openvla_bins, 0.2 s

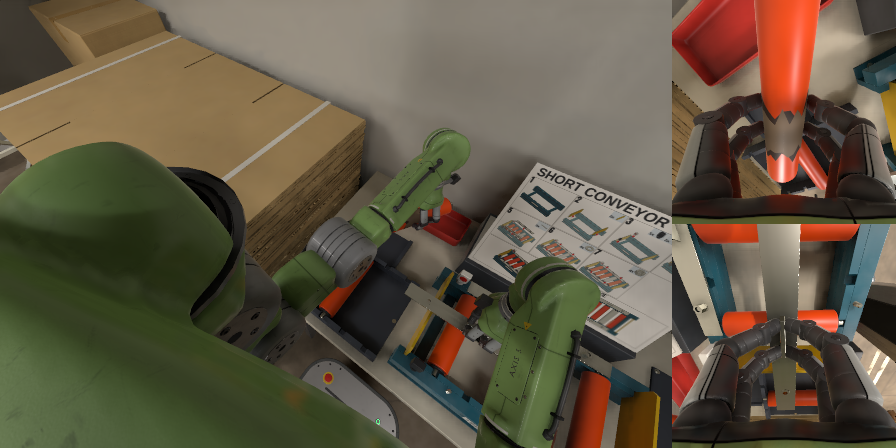R 315 236 596, 0 56 83, -60 66 -45, 0, tips 18 -9 145, 18 6 146, -18 7 146, -18 -9 146. L 230 -28 774, 1 50 87, 35 81 -47, 42, tips 19 29 146, 18 -29 146, -18 -29 146, -18 29 146. Base. Camera 789, 0 -56 -83

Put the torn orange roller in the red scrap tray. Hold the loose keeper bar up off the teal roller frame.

128 128 128 128 128 128 0 128 128 128 128 128 128 128 128 128 128 128 128 141 110 148 135 155 170 56 128 128 128 128 128 128 128 128 128 128 128 128 128 128 128
